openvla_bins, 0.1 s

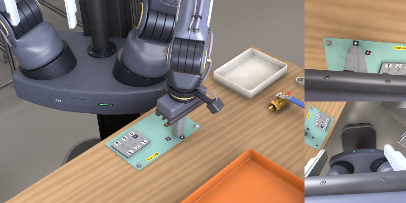R -219 -164 1019, 5 77 63, -98 -7 17, 110. L 59 67 1174, -5 71 71, -73 46 -50, 0. Camera 811, -5 -77 -63

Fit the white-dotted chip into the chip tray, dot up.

128 128 128 128 128 128 255 128 128 128 128 128 128 0
